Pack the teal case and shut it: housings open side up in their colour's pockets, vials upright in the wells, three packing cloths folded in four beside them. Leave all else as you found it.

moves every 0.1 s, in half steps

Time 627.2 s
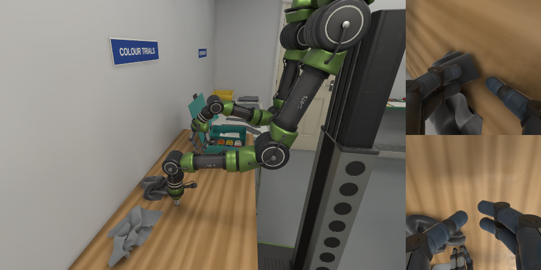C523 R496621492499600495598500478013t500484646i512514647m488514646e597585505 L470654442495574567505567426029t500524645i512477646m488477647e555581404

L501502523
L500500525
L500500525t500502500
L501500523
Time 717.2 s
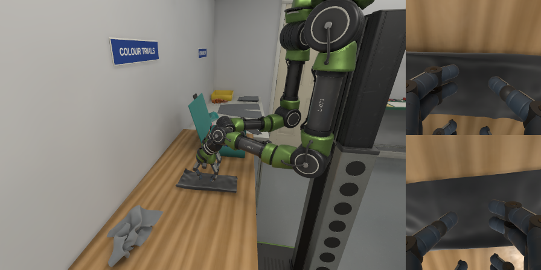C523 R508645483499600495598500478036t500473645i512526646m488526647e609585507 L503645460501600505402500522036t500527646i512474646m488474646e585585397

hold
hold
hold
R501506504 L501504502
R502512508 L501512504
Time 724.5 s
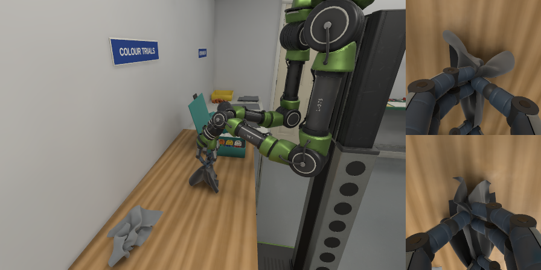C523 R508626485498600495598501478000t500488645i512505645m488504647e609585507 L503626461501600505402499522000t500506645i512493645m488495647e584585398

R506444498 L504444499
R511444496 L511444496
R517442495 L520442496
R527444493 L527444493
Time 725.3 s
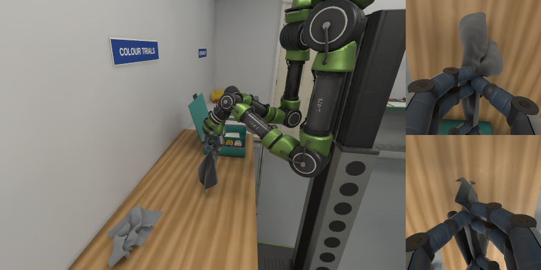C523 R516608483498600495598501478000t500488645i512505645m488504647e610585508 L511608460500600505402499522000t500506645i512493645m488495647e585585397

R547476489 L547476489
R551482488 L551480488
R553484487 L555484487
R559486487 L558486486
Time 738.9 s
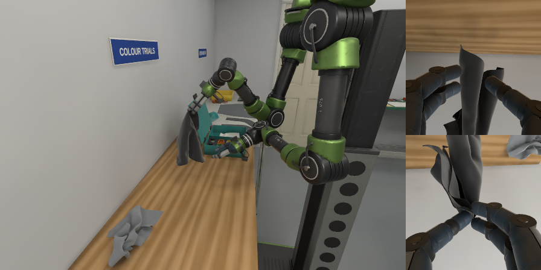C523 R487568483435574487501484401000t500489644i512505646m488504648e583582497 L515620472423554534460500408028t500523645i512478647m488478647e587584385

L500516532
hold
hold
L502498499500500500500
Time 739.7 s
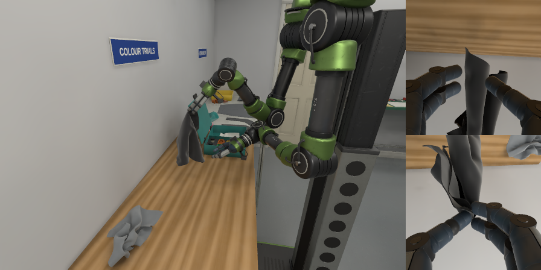C523 R487568483435574487501484401000t500489644i512505646m488504648e583582497 L515622476421554530465500406028t500523645i512478647m488478647e585585392

hold
hold
hold
hold
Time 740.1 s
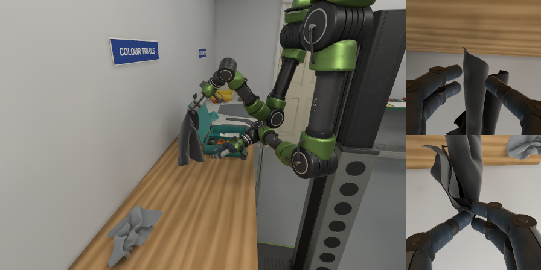C523 R487568483435574487501484401000t500489644i512505646m488504648e583582497 L515622476421554530465500406028t500523645i512478647m488478647e585585392

hold
hold
hold
hold
hold
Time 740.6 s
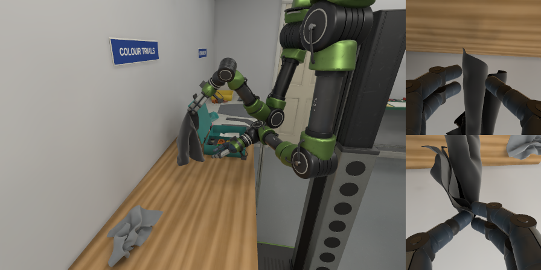C523 R487568483435574487501484401000t500489644i512505646m488504648e583582497 L515622476421554530465500406028t500523645i512478647m488478647e585585392

hold
hold
hold
hold
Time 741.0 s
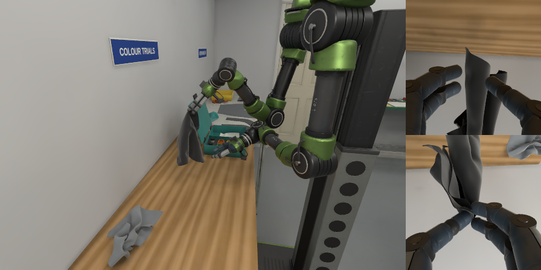C523 R487568483435574487501484401000t500489644i512505646m488504648e583582497 L515622476421554530465500406028t500523645i512478647m488478647e585585392

hold
hold
L502500499
L497508505
L493520511
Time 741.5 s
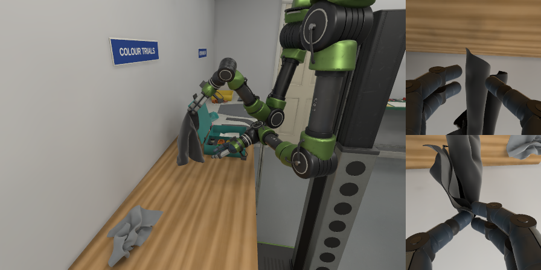C523 R487568483435574487501484401000t500489644i512505646m488504648e583582497 L515623476421554530465500406028t500523645i512478647m488478647e585585392

L485534519
L479544526
L474550529499500498500
L468548531
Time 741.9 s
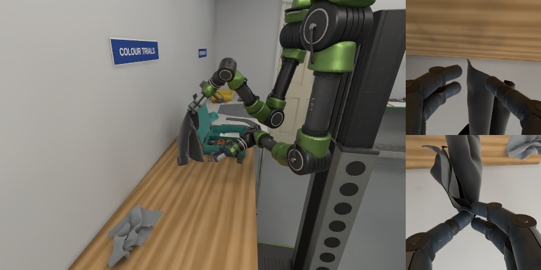C523 R487568483435575487501484401000t500489644i512505646m488504648e583582497 L511631480421554529465500406028t500523645i512478647m488478647e584585398

L461542529
L454532527
L456522520
L463514516
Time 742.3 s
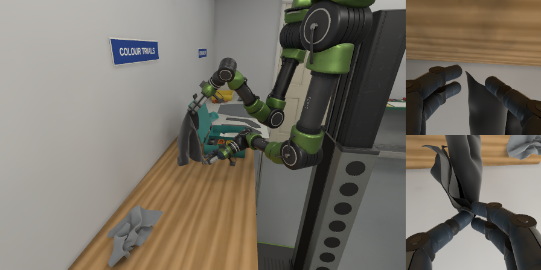C523 R487568483435574487501484401000t500489644i512505646m488504648e583582497 L503636485421555529465500406028t500523645i512478647m488478647e581585405

L479506507
hold
hold
L502500499
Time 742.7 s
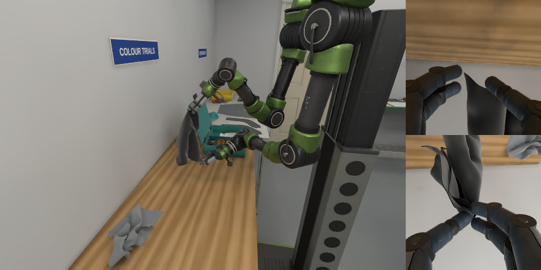C523 R487568483435574487501484401000t500489644i512505646m488504648e583582497 L501637486422555529465500406028t500523645i512478647m488478647e580585407

hold
hold
hold
L502498499
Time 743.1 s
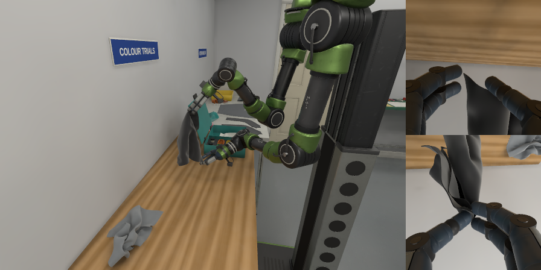C523 R487568483435574487501484401000t500489644i512505646m488504648e583582497 L501637486422555529465500406028t500523645i512478647m488478647e580585408

hold
hold
hold
hold
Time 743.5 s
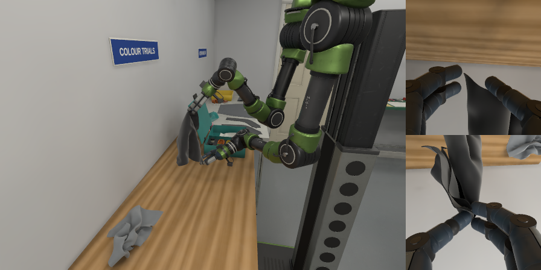C523 R487568483435574487501484401000t500489644i512505646m488504648e583582497 L501637486422555529465500406028t500523645i512478647m488478647e580585407

hold
hold
hold
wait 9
L497498503
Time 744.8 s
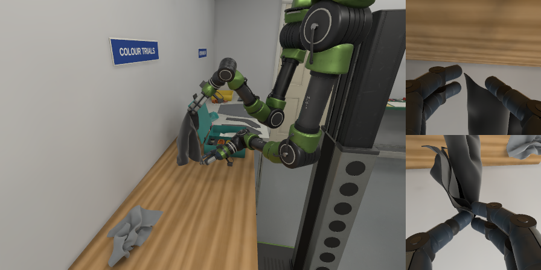C523 R487568483435574487501484401000t500489644i512505646m488504648e583582497 L501637486422555529465500406028t500523645i512478647m488478647e580585407

L490496507
L484496509
L486496509
L491496505
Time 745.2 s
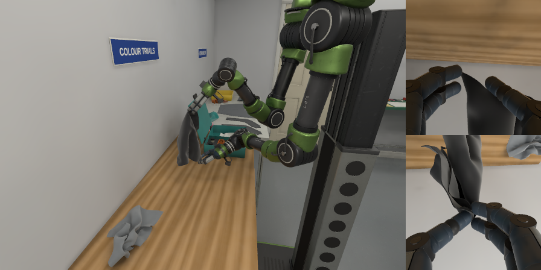C523 R487568483435574487501484401000t500489644i512505646m488504648e583582497 L498636487422555529465500406028t500523645i512478647m488478647e579585409

hold
L500498500
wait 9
L499498492
L498498486
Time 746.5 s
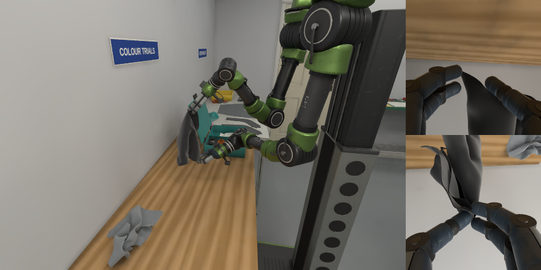C523 R487568483435574487501484401000t500489644i512505646m488504648e583582497 L498636487422555529465500406028t500523645i512478647m488478647e579585410

L496496482
L495496485
L496496489
hold
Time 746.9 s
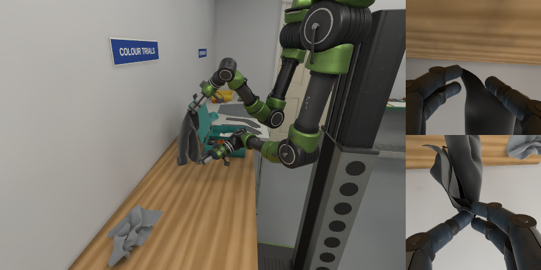C523 R487568483435574487501484401000t500489644i512505646m488504648e583582497 L497636485422555529465500406028t500523645i512478647m488478647e580585408

hold
hold
hold
L501498497t500495500i500505500m500506500
L501498496
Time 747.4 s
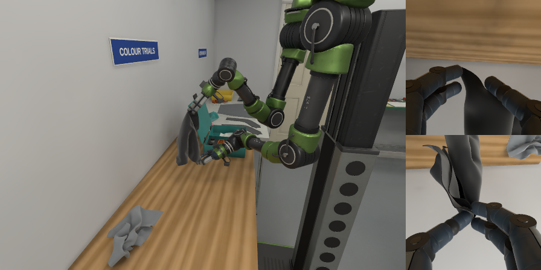C523 R487568483435574487501484401000t500489644i512505646m488504648e583582497 L497636484422555529465500406027t500522645i512479647m488479647e580585407

L498498494i500505500
L498498494t500495500i500505500m500506500
L496496495t500495500i500505500m500506500
L498496494t500495500i500505500m500506500
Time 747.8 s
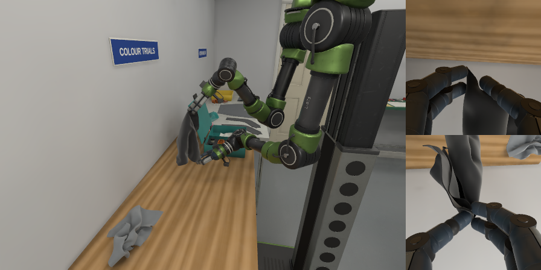C523 R487568483435574487501484401000t500489644i512505646m488504648e583582497 L496636483422555529465500406012t500515645i512485647m488487647e580585407

L498496494t500495500i500505500m500506500
L498498494t500495500i500505500m500506500
Lt500495500i500505500m500506500
Lt500495500i500505500m500506500
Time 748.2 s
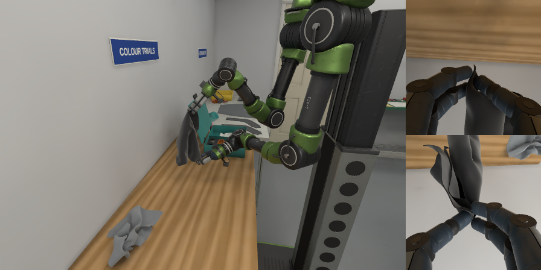C523 R487568483435574487501484401000t500489644i512505646m488504648e583582497 L495635483422555529465500406002t500510645i512490647m488492647e580585406

Lt500495500i500506500m500506500
Lt500495500i500506500m500506499
Lt500494500i500506500
Lt500497499i500503499m500504498
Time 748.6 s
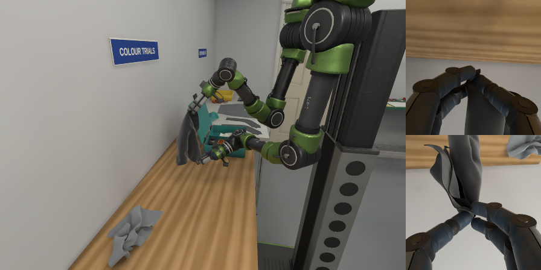C523 R487568483435574487501484401000t500489644i512505646m488504648e583582497 L495635483422555529465500406000t500508647i512494648m488495648e580585406

Lt500488494i500510495m500512495
Lt500480489i500516491m500518491
Lt500476486i500520490m500522489
hold
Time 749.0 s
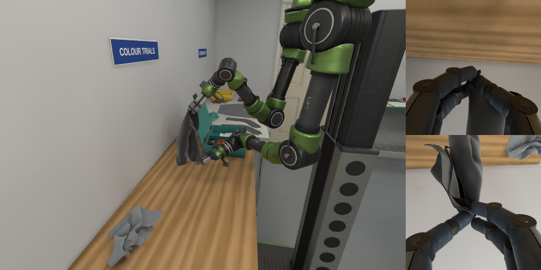C523 R487568483435574487501484401000t500489644i512505646m488504648e583582497 L495635483422555529465500406000t500506646i512496647m488496648e580585406

hold
Li500518491
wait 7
R504500505 L500490485498504501500
R506502511503498501500 L495482470496506499500
R509506522 L492468448493512498500
R513508527503496501500 L488458435492516496500
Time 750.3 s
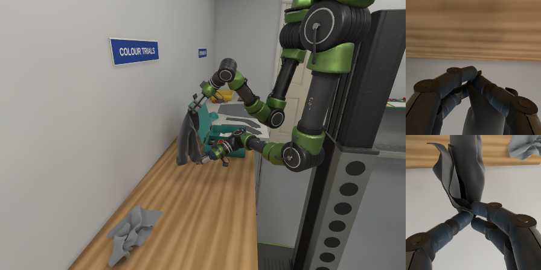C523 R488569485434574487502485401000t500489644i512505646m488504648e585582498 L494633479423556531462498408000t500506646i512496647m488496648e582585402

R515512533503496501500 L486448429490518495500
R515512535504496501500 L484442430490518495500
R516516537504496501500 L484438438489518497500
R518516536505496503500 L486436444487518498500
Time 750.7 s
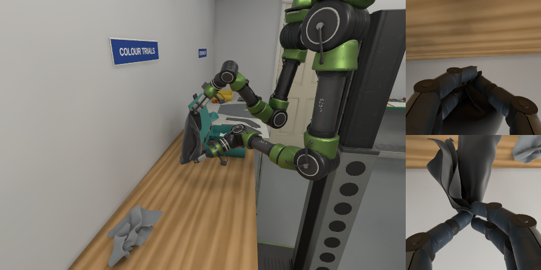C523 R490571490434574487504486401000t500489644i512505646m488504648e590583501 L492625468428560535453495412000t500506646i512496647m488496648e588585391

R518518538503496503500 L484430450485516499500
R521520539504496505500 L485424452485516499500
R522524543504496505500 L484418455485516499500
R524524543506494505500 L484414457485516499500
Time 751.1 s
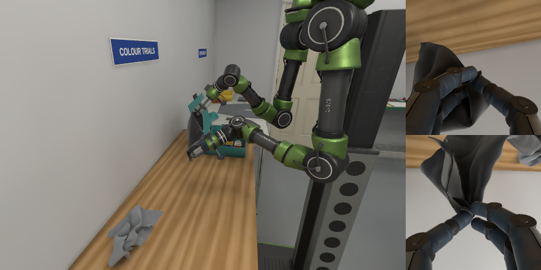C523 R492574497433573487507489401000t500489644i512505646m488504648e598585504 L489613460433564537444489418000t500506646i512496647m488496648e593584388

R523526539506494505500 L484412463483516499500
R524526534 L486414471483514499500
R522526529504496505500 L490418480482514495500
R521526525504496505500 L492422488483514493500
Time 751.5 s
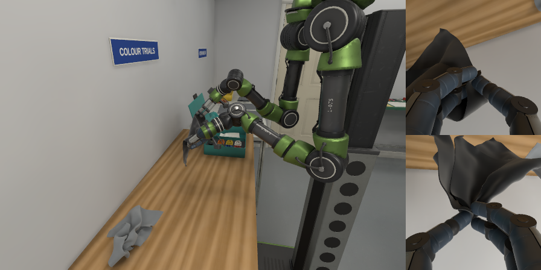C523 R497579504432572487511492401000t500489644i512505646m488504648e607585507 L486597453438570536435481426000t500506646i512496647m488496648e593584390

R519526521504496505500 L494426495481514487500
R518524517504496505500 L496428501480514483500
R517524514 L499430503479514479500
R517524514501496504500 L499432504478514478500
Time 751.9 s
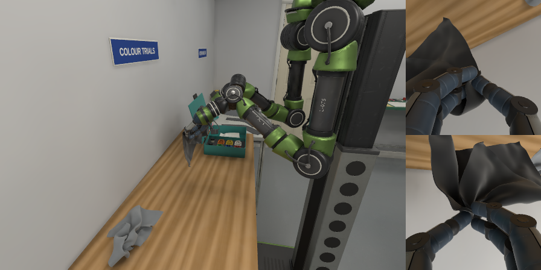C523 R499583507431571486513494401000t500489644i512505646m488504648e615585508 L485587453446577533429479433000t500506646i512496647m488496648e585585397

R516524512501496504500 L498434507478514476500
R516524512502496506500 L497436511478512476500
R516524510502496506500 L499438515478512478500
R515524508502496506500 L500440519478514478500
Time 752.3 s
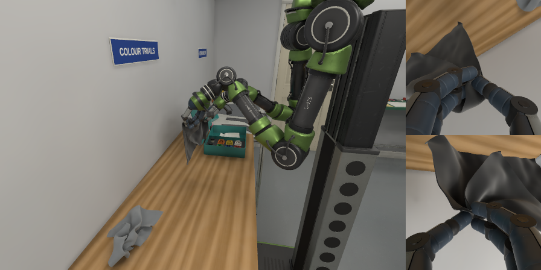C523 R502588509429569485516495401000t500489644i512505646m488504648e622584508 L485575454462589525420482442000t500506646i512496647m488496648e571584409

R514522506504496505500 L499442523478514478500
R514522504 L498446528478514478500
R509518503501498504500 L498454528481510481500
R507514502501498504500 L499466523487508485500
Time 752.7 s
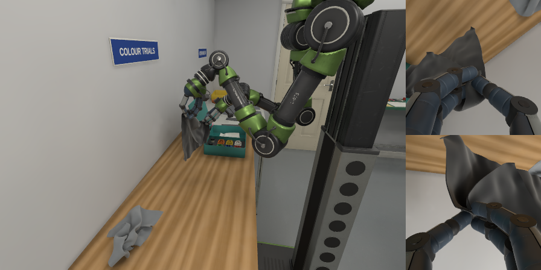C523 R503592510428568485518497402000t500489644i512505646m488503648e628583509 L485567458474595517415485450000t500506646i512496647m488496648e558579421

R506508500 L502478514493504490500
hold
R503500497
hold
